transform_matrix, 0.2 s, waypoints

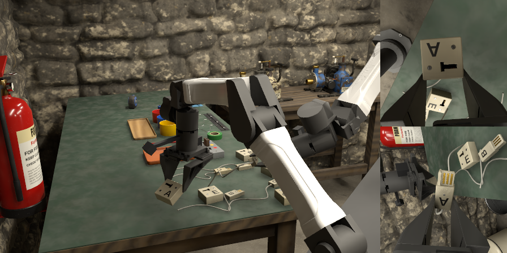R 367 56 966, 79 44 -42, -42 -10 -90, 25. L 520 202 909, 4 2 -100, 100 0 4, 54. Camera -67 871 1357, 59 -74 -31, -79 -62 -3
right matrix: 0.436 -0.423 0.794 0.367 -0.894 -0.102 0.437 0.056 -0.104 -0.900 -0.423 0.966; gripper: 0.025
left matrix: 0.004 0.999 0.041 0.520 1.000 -0.004 0.020 0.202 0.020 0.041 -0.999 0.909; gripper: 0.054

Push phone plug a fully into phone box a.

right matrix: 0.460 -0.343 0.819 0.365 -0.877 -0.032 0.479 0.086 -0.138 -0.939 -0.315 0.974; gripper: 0.015
left matrix: -0.198 0.980 0.014 0.511 0.968 0.198 -0.152 0.194 -0.151 -0.017 -0.988 0.927; gripper: 0.049
